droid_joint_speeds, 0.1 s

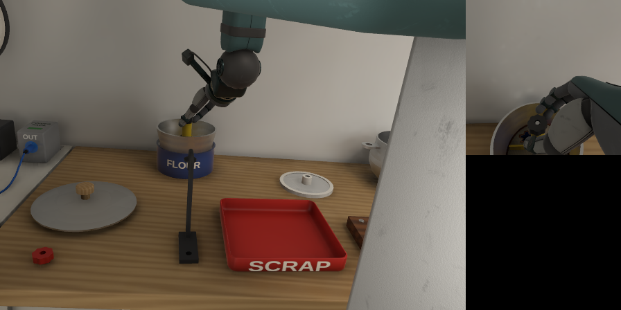R joints -1 73 105 -50 54, 625 42 125, 41 49 -77, 77 -64 1, 39, tips 15 20 125, 23 73 126, 6 75 125. Torso joints 901. Camera -205 274 384, 86 -36 -37, -36 -93 9

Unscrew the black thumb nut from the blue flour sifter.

[-0.04, -0.26, -0.22, 1.05, -1.34, 0.71, 0.000, 0.000, 0.000, 0.000, 0.000, 0.000, 0.000, 0.000, 0.000, 0.000]
